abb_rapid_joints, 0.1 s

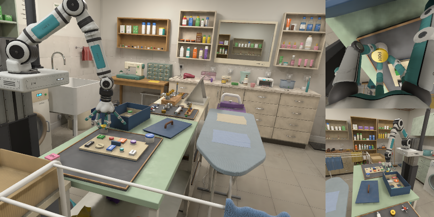R joints -24 42 121 1 21 94, 427 169 50, -7 -2 -100, 33 -94 0, 40, tips 0 -28 147, 112 -37 130, 17 23 147, -16 22 147, -111 -36 131. Torso joints 835. Base. Camera 1086 -906 519, -27 92 -27, 95 30 7
MoveAbsJ [-24.4,42.2,121.1,1.1,20.6,93.9], vmax, fine, tool0;
g_MoveTo 39.9;
Set_thumb [0.0,-27.9,147.5];
Set_index [112.4,-36.7,129.5];
Set_middle [16.7,22.9,147.0];
Set_ring [-16.2,22.3,147.3];
Set_little [-111.3,-36.1,130.7];
Set_torso [835.2];
Set_base [0.0,0.0,0.0];

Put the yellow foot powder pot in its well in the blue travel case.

MoveAbsJ [-24.4,41.9,121.2,0.9,20.9,94.2], vmax, fine, tool0;
g_MoveTo 23.1;
Set_thumb [0.0,-13.9,139.5];
Set_index [106.4,-34.7,134.5];
Set_middle [8.7,12.9,141.0];
Set_ring [-8.2,11.3,140.3];
Set_little [-107.3,-35.1,134.7];
